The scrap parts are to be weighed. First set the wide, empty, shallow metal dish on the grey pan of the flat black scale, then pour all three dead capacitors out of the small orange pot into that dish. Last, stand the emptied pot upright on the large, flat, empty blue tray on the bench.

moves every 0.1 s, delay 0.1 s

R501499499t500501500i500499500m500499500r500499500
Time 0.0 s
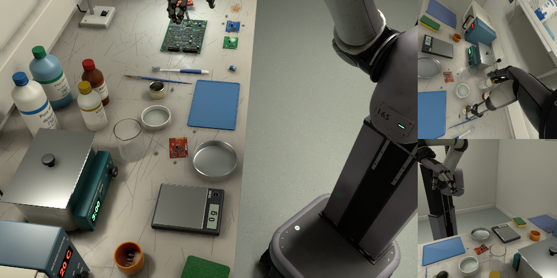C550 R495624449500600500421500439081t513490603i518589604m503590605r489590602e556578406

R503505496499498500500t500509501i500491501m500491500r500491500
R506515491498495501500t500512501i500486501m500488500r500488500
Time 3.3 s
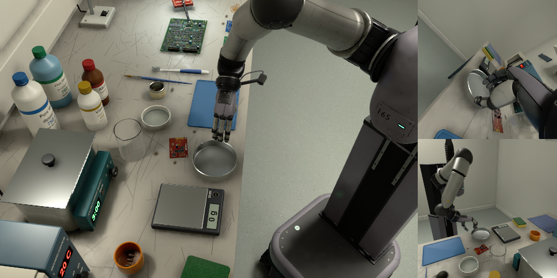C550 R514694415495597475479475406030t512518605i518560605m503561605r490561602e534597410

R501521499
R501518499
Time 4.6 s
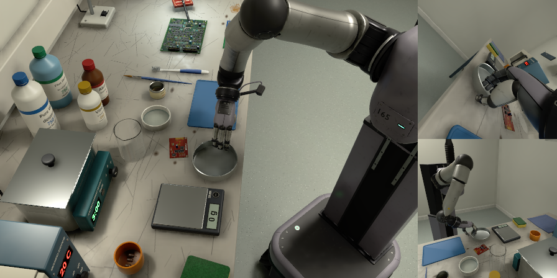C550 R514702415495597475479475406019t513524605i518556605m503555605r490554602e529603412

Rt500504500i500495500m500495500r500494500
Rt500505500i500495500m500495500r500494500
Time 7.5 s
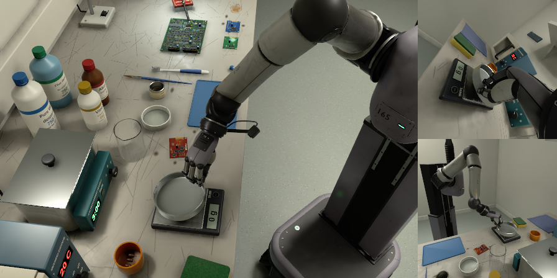C550 R497691377487597479448475418000t517536603i519546605m504543604r490542601e549592393

R501514498t491522489r501495497
R501509499
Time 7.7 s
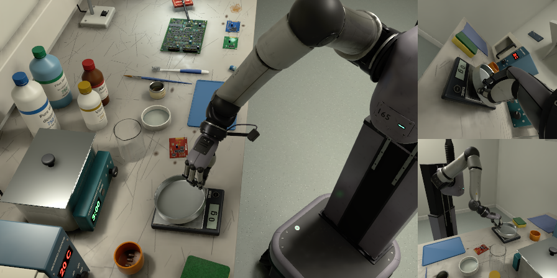C550 R497693377487597479448475418000t517536603i519546605m504543604r490542602e548594392

hold
R501501500
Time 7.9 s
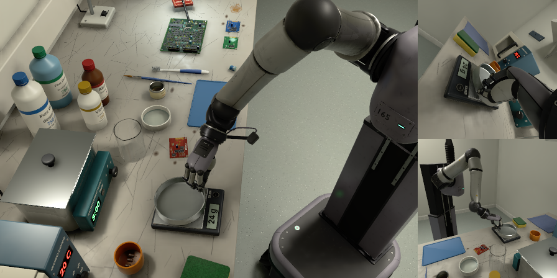C550 R497695377487597479448475418000t517535604i519546605m504542604r490541601e547595392

Rt490523488i497485493m500496498
hold
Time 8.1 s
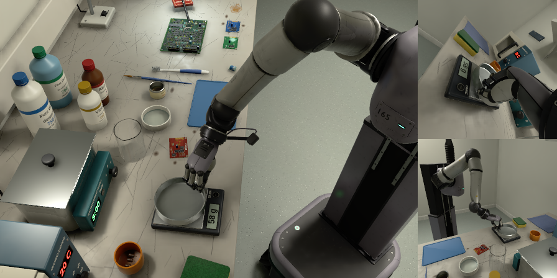C550 R497696377487597479448475418000t517535604i519545605m504542604r490541601e546595392

hold
Rt496512495i499492497m500498499r500498499
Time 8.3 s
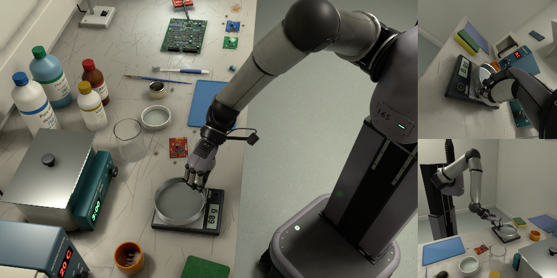C550 R497696377487597479448475418000t516535604i519546605m503542604r490541601e546596392

R501498500t501500500i501500500m501500500r500499500
R501497500t501498500i501501500m500501500r500501500
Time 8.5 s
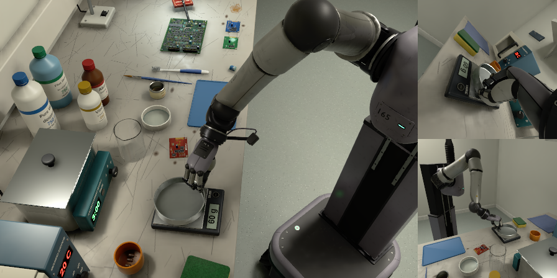C550 R497696377487597479448475418000t515535604i519546605m503543605r490542601e546596392

R501494500t500497500i500502500m500503500r500503500
R501486500498501499500t499497500i500503500m500504500r500504500
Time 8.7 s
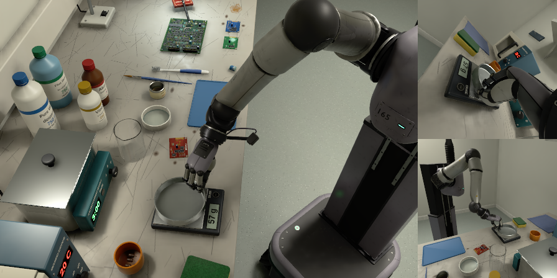C550 R497696377487597479448475418000t517533604i519547606m504543605r490542601e546595392

R500476499497503497500t498493500i500508500m500510500r500507500
R494467495494506493500t497485500i500515500m500513500r500516501
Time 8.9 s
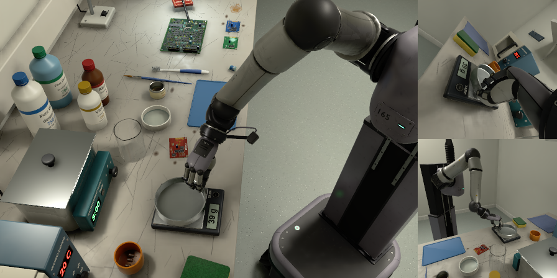C550 R497694377487597479448475418003t517531604i519548606m503545605r490545601e547594392

R488465490491509489500t497478500i499520500m500522501r500525501
R480472483489511487500t498474500i499525500m500523501r500529501
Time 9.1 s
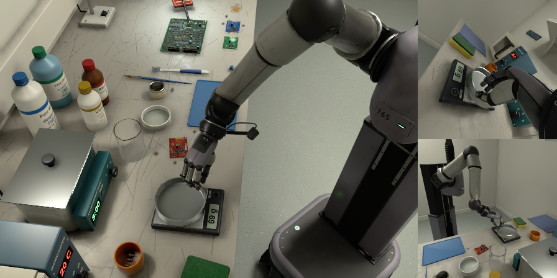C550 R496690376489597477445475421017t515525604i520556606m503553605r490551602e548591394

R474482478488512485500t499477500i499523499m500525500r500524500
R471489475488513485500i499515499m500518499r500516499
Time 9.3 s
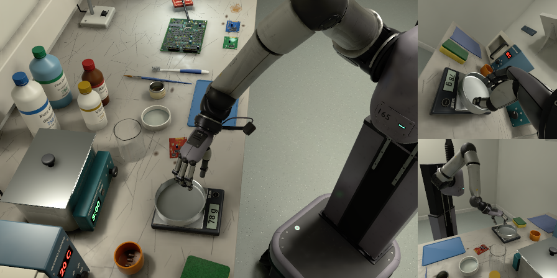C550 R494684374494596471439474426047t513510605i519571606m503568606r490570603e549588398

R469493474487513485500t499491499e482511509
R469495474487513485500m500504500
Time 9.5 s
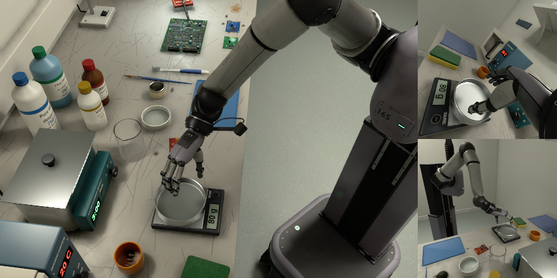C550 R489682370500594465431475432073t513497605i518584605m503582605r490583603e546588400

R470497473487513485500t500498500
R470498473487513485500
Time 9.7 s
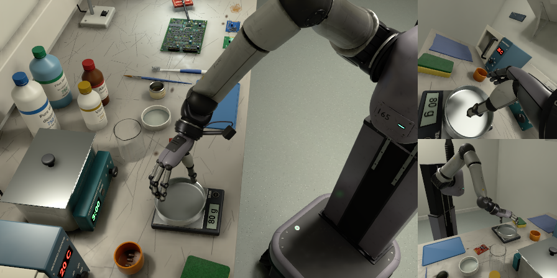C550 R484682366505591458425476439079t513494604i518586605m503585605r490585602e543590401

R470498473487514485500
R469498473487514485500
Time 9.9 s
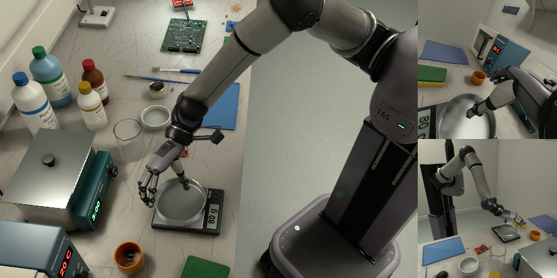C550 R480681362509588453420478444081t513493604i518586605m503586605r490586602e540593402

R470499473487514485500
R470501474487513485500
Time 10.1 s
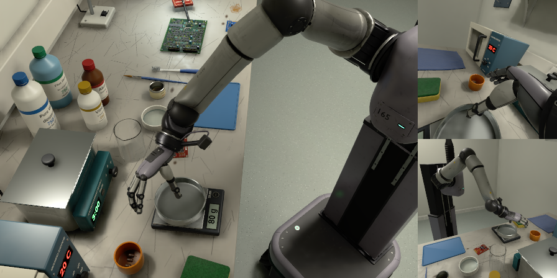C550 R474681356513582444413482454080t513493604i518586605m503586605r490586602e537596403

R470504474487513485500
R472509475488512486500
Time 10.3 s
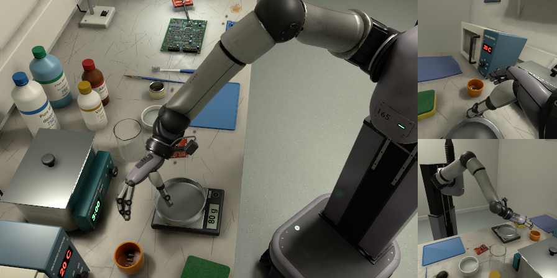C550 R469681352515576437409487462080t513493604i518586605m503586605r490586602e534601404

R475513478489512487500
R481513482491509490500
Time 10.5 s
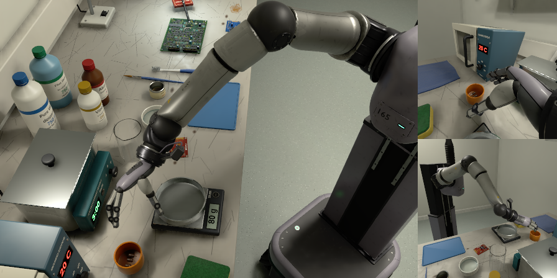C550 R464682348517570431405492469080t513493604i518586605m503586605r490586602e531606404

R486510487493507493500
R492506493496504496500
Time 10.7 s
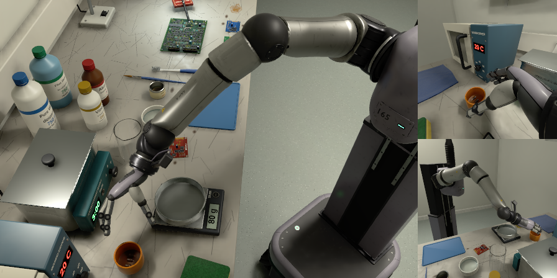C550 R460684344518565426403497475080t513493604i518586605m503586605r490586602e529612403

R497502496
hold
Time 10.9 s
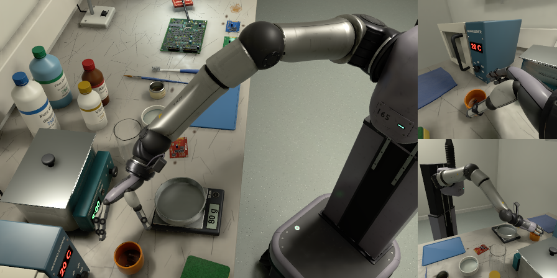C550 R459685343517563424403499477080t513493604i518586605m503586605r490586602e528615403

hold
hold
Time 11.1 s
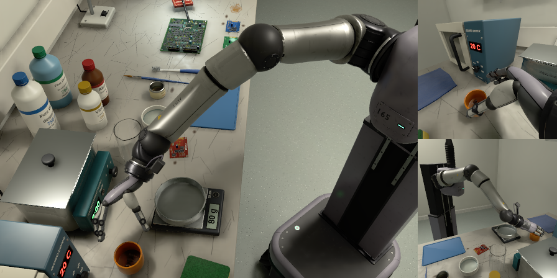C550 R458686343517562423402500478080t513493604i518586605m503586605r490586602e528616403

R502506497t500504500i500496500m500496500r500496500
R503514493t500505501i500496501m500499500
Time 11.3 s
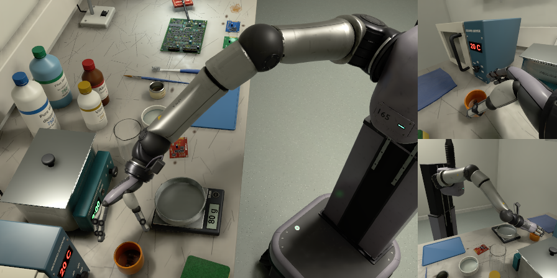C550 R458686342517562423402500478080t513493604i518585605m503586605r490586602e528616403

R504522489t500514502i500492501m500496500
R504527487t500503500i500498500m500499500
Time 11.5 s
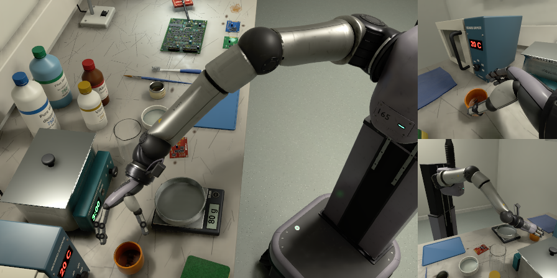C550 R458689341517562423402500478073t513497605i518582606m503584605r490582602e528617402

R504526486t500510501i500494501m500496500
R505523487t500497500i500501500m500499500
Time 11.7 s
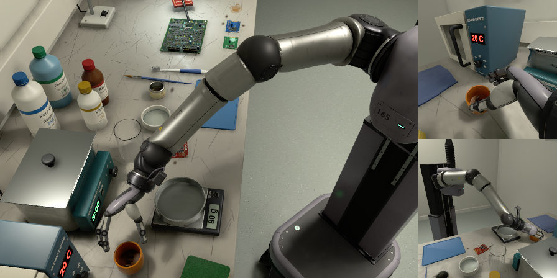C550 R459693339517562423402500478066t513502606i518579606m503582605r490582602e528621401

R504518488t500494499i500503499
R504513490m500501500
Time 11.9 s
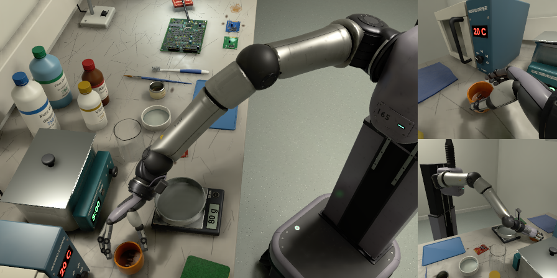C550 R459697337517562423402500478064t513503606i518578606m503581605r490582602e527625400

R503508493
hold
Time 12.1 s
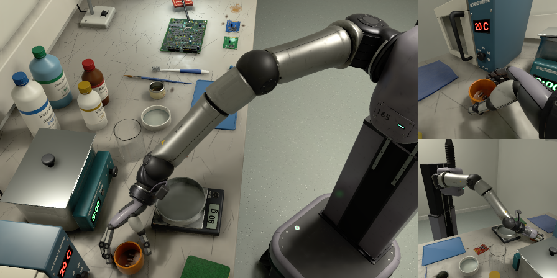C550 R459699336517562423402500478070t513499605i518580605m503581605r490582602e528628399

hold
hold
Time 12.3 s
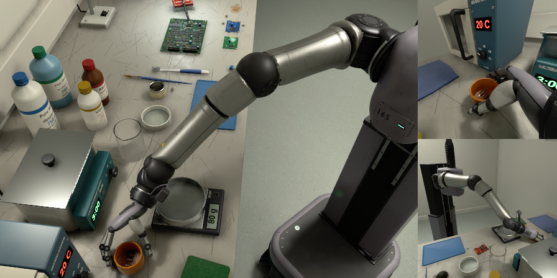C550 R459700335517562423402500478072t513497605i518581605m503582605r490582602e528629399

hold
Rt500508500i500490500m500492500r500491500
Rt500511500i500487500m500488500r500487500
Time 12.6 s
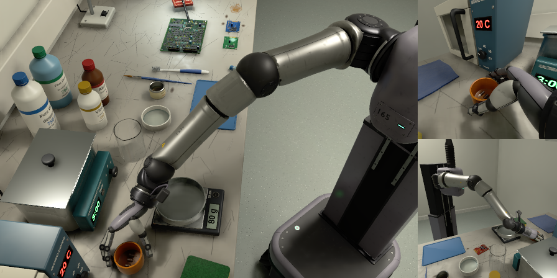C550 R459700335517562423402500478071t513497605i518581605m503581605r490581602e528629399

Rt500510500i500487500m500488500r500488500
Rt500510500i500488500m500488500r500488500
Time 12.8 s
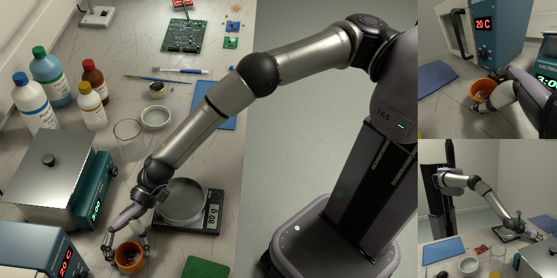C550 R459700335517562423402500478055t513504605i518571605m503573605r490572602e528629399

Rt500503500i500499500m500501500r499500500
Rt500510500i500498500m500501499r500499500
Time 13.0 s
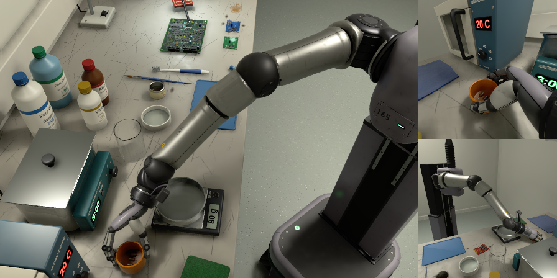C550 R459700335517562423402500478054t513503605i518568605m503570606r490568602e528629399

Rt500517500i499496500m500500499
Rm500497499r500499500
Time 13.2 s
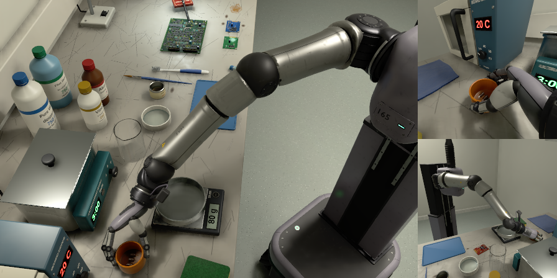C550 R459700335517562423402500478054t513504605i518570605m503572605r489570602e528629399

R502492501t500515499i500491499m500495499
R503481502501499502500t499514499
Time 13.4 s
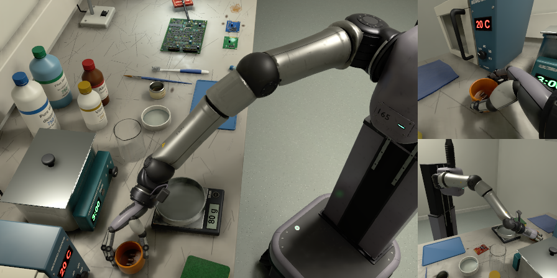C550 R460700335517562423402500478053t514506605i517571606m503573605r489571602e528629399

R505469506502498506500r501498500
R508460511504496511500
